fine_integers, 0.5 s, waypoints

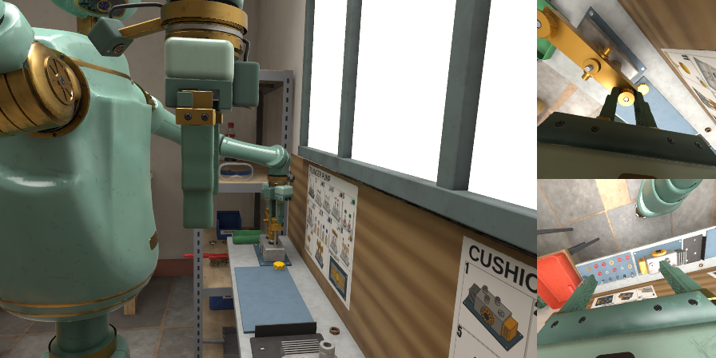R 276 -401 414, 0 0 -100, 0 100 0, 110. L 459 467 151, 1 1 -100, 57 -82 0, 27. Base. Camera 299 -715 480, 11 98 -16, 99 -10 3
27645,-40115,41437,-1,-31411,3,11000,45856,46675,15069,-29939,-9303,-137,2732,0,0,0

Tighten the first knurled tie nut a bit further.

27644,-40132,41430,-1,-31413,0,11000,45964,46610,15028,-30078,-8860,-109,4878,-9,-11,-1
